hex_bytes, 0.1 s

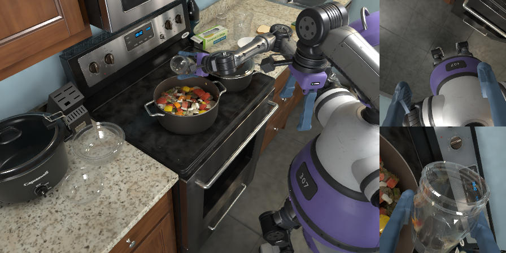R -38 711 1076, -80 35 48, 5 -77 63, 83. L 242 475 537, 0 100 0, -13 0 99, 100. Camera 922, -1 70 71, 100 1 0

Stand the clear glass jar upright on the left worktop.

8177F07FE8117FF817666800800800800800800000
